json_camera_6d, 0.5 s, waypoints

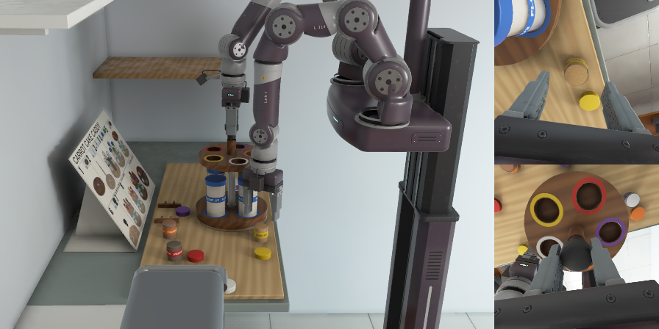R -42 -101 1634, -2 93 37, 8 -37 93, 38. L 39 126 1564, -2 93 37, 88 19 -44, 70. Base. Camera 798, 1 -93 -37
{"right": {"position": [-0.042, -0.101, 1.634], "rotation": [-0.997, -0.051, 0.065, 0.079, -0.368, 0.927], "gripper": 0.038}, "left": {"position": [0.039, 0.126, 1.564], "rotation": [0.478, -0.317, 0.819, 0.878, 0.193, -0.438], "gripper": 0.070}, "base": [0.000, 0.000, 0.000]}

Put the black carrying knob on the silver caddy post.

{"right": {"position": [-0.041, -0.101, 1.634], "rotation": [-0.291, -0.361, 0.886, 0.956, -0.093, 0.277], "gripper": 0.000}, "left": {"position": [0.039, 0.126, 1.565], "rotation": [0.478, -0.317, 0.819, 0.878, 0.193, -0.438], "gripper": 0.070}, "base": [0.000, 0.000, 0.000]}
